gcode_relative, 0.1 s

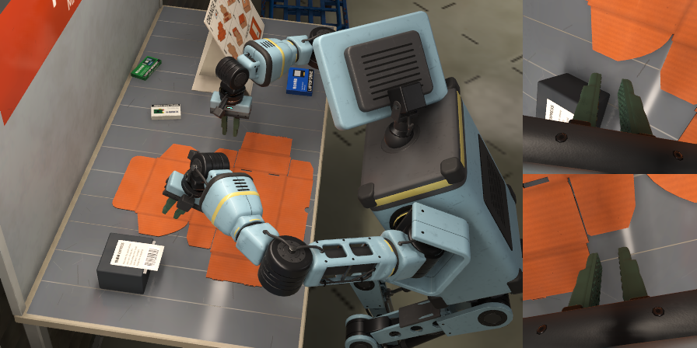R 604 -202 867, 0 0 -100, 100 0 0, 20. L 677 176 911, 47 -5 -88, -88 -8 -47, 20. Base. Camera 338 1303 2213, 8 -71 -70, -98 -17 6

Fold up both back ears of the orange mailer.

T2 G91 G1 X-9.5 Y2.0 Z-4.6 A0.7 B3.6 C-0.1 S20.5
